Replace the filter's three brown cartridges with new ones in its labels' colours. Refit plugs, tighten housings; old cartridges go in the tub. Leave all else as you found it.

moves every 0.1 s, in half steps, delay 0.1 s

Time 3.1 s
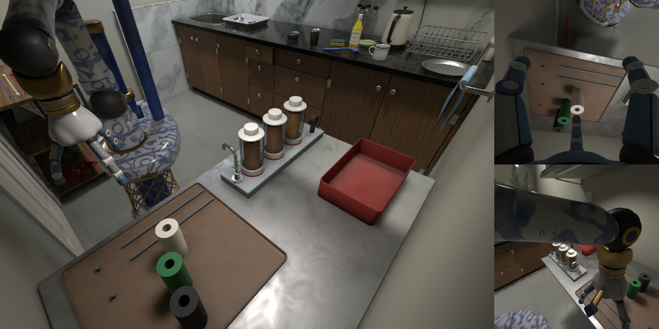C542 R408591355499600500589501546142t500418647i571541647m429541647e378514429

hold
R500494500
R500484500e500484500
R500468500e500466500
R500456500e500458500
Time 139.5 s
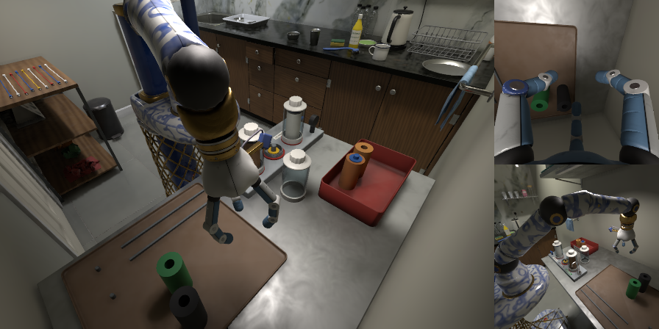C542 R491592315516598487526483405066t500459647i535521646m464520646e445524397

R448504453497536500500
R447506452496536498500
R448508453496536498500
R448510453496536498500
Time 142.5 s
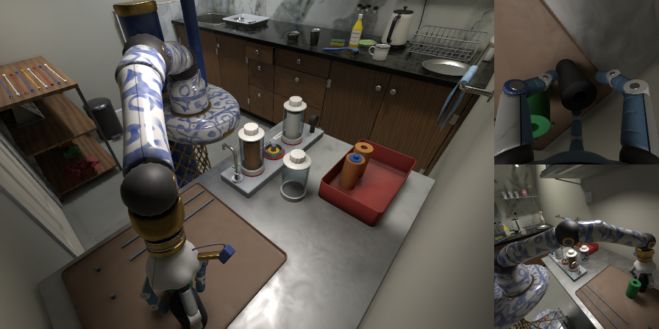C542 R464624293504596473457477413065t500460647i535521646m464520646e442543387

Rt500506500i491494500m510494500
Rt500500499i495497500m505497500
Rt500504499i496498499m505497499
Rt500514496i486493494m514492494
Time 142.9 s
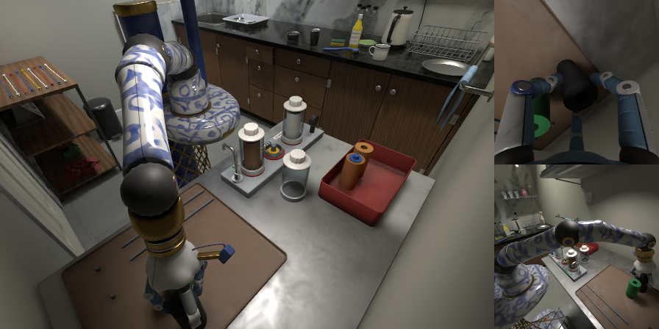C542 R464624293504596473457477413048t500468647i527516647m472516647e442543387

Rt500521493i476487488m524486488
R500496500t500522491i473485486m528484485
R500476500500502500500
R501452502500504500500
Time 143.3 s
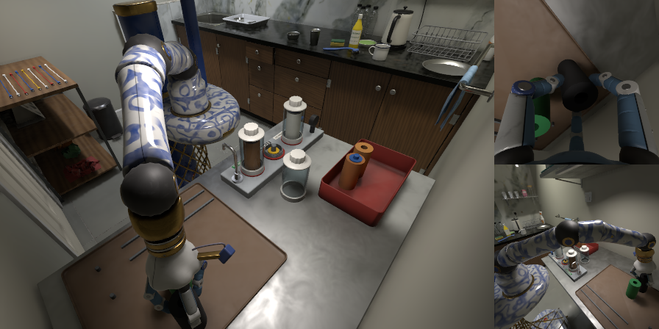C542 R464624293504596473457477413044t500471646i526514646m473516647e442543387

R507436510500508500500i475487487
R515428521500510500500
R527432539500514500500
R540440557500516500500
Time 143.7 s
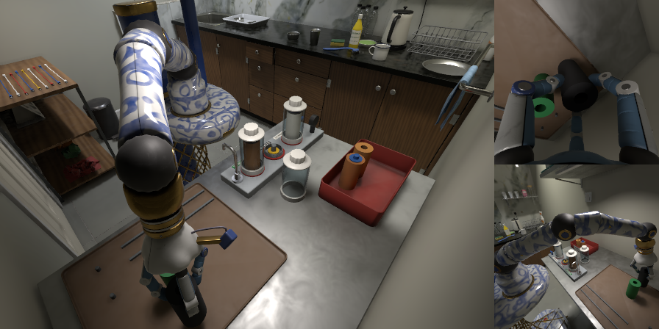C542 R466611295503596473452477415044t500471646i526514646m473516646e443535390

R551448569500516500500
R555454576501518502500
R559458581503518500500
R559464581502518499500e522448553
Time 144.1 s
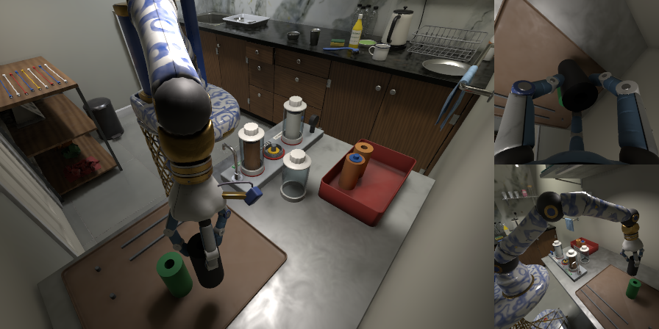C542 R476599310499596472441476422044t500471646i525514646m473516646e449519402

R560466583502518499500
R558468584503516500500i474488487
R558468586503516500500
R552468588501518502500
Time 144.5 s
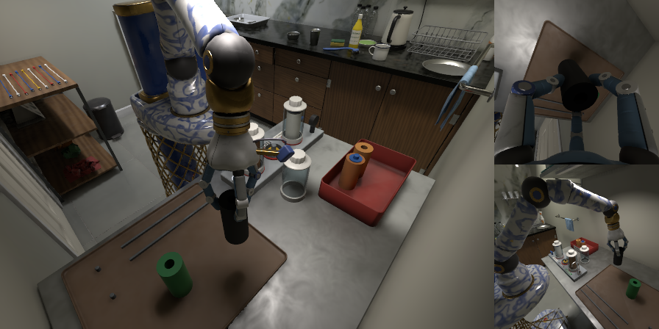C542 R489592328496596472432477431044t500471646i525514646m473516647e454508414

R548468591501518502500
R546468590502518499500
R541468593502518499500
R536468597503518500500
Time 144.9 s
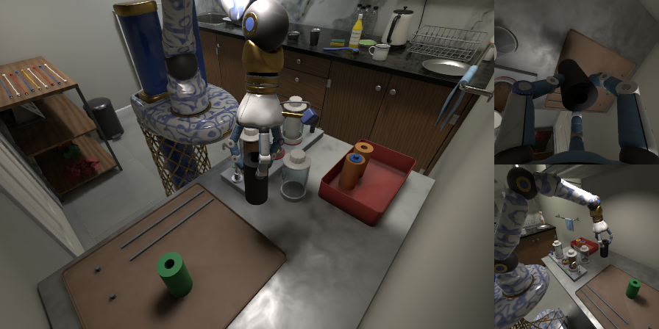C542 R500585348492596473423477441044t500471646i525514646m473515647e458500427

R534468598503516500500
R531468598503516500500
R525468599503518500500
R521468597501518502500
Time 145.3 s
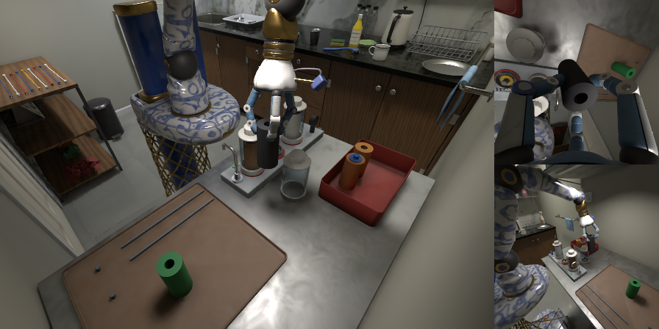C542 R507578370488596475416477452044t500471646i525514646m473515647e458494440

R518470599501518502500
R516476601503518500500i474488488m528485485
R513486596502516499500
R514496590502514499500
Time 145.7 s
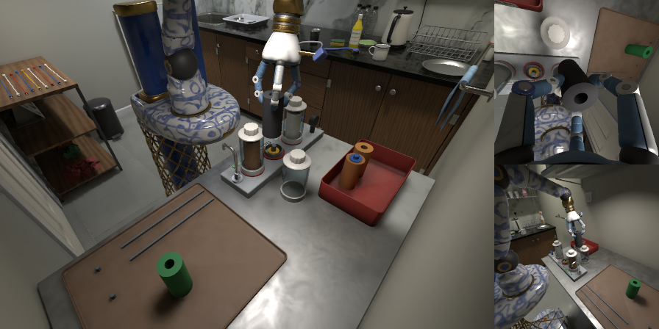C542 R511572392485596476410477464044t500471646i525515646m473516647e455491451

R513510581503514500500
R511524572501514502500
R507536559501512502500
R506546547503512500500
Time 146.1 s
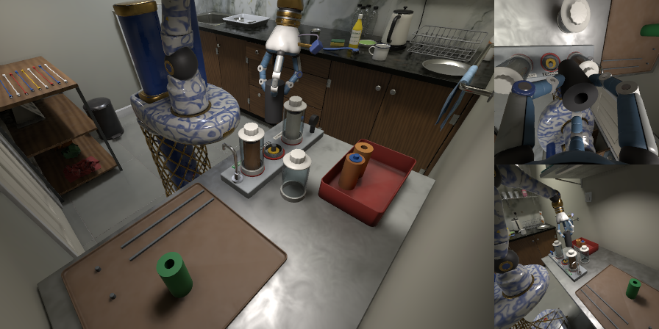C542 R513573408483596478407477473044t500471646i525515646m473516646e453490456

R506558537502512499500
R506570530500512500500
R503580522500514500500e532512473
R502586513502516499500i474489488e539514468
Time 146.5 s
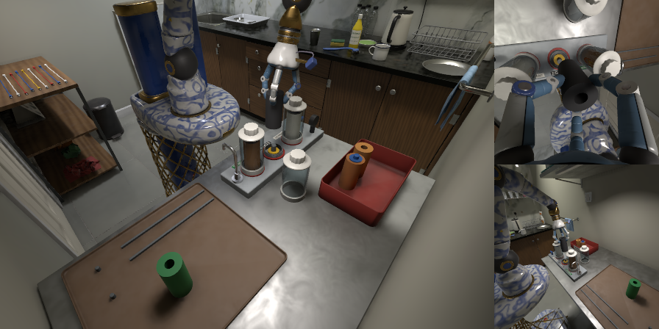C542 R515587419480596480404477483044t500471646i525515646m473516646e457491455

R501574504502514499500e536514475
R500552503500508500500
R500526503
R500508500
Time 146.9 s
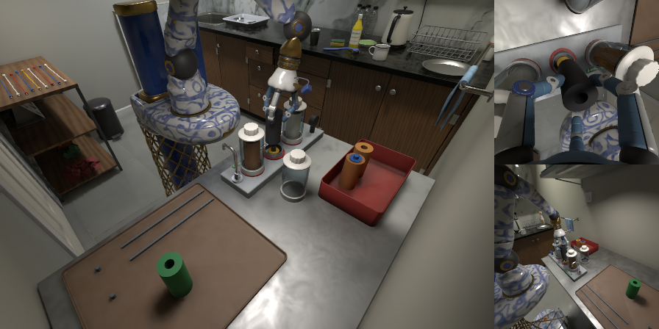C542 R515602421478596482403477491044t500471646i525515646m473516647e465494449

hold
hold
hold
R502506496503500498500
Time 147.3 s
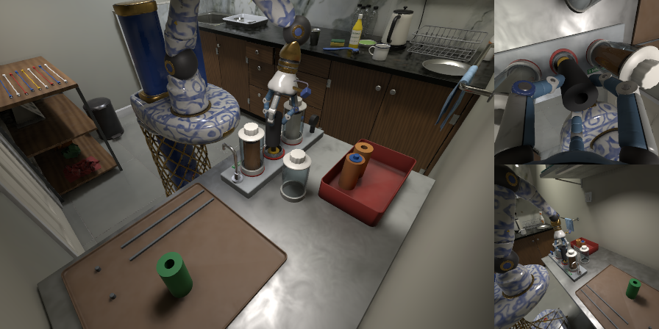C542 R515604421479596482403477492044t500471646i525515646m473516647e465494449

R504518495507502495500i474489488m528486485
R504528495
R500530497502500499500
R500528500
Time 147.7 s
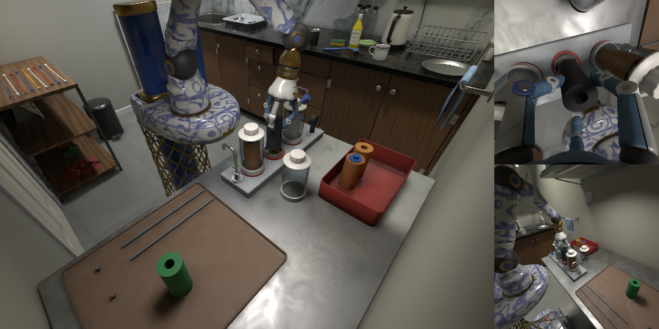C542 R515608420480597485403479492044t500471646i525515646m473516646e467495447

R500520500
R500510500
hold
hold
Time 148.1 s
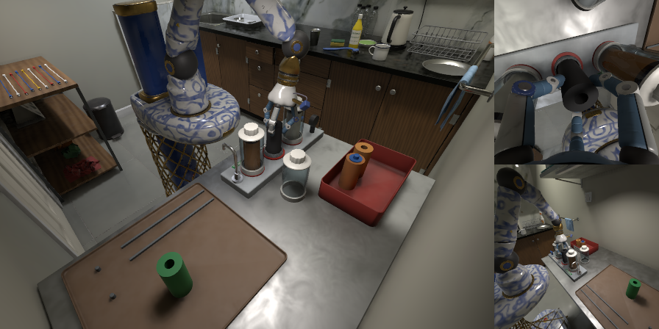C542 R515613420480597485403479492044t500472646i525515646m473516646e469497445

R500500500500498500500t500510496i486494495m515492494
R500500500500496500500t500501500i499500500m501500500
R500500500500496500500t500499500i501500500m499500500
R500496500500496500500t500498500i501500500m499501500
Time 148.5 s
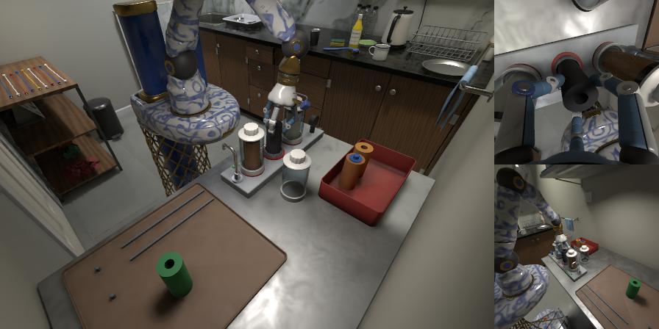C542 R515613420481597485403479490046t500471646i526516646m472517647e469497445

R498478501t500498500i501500500m499501500
R498458501502498499500t500498500i502501500m499501500
R498448501500496500500t500491500i508505500m494504500
R500452500500494500500i508504500m494503499
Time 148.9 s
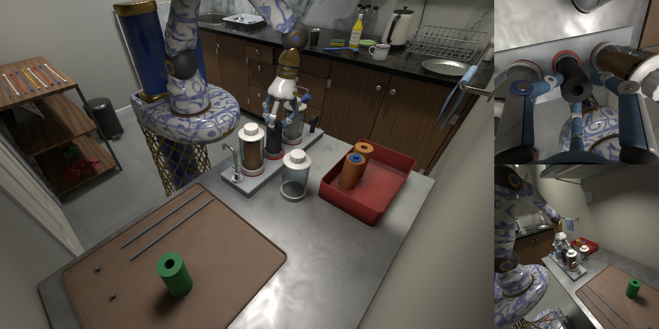C542 R515606420481597485403480488050t500468646i528517646m470518647e466495447

R500472500500494500500
R499490498t500497501m498500500
hold
hold
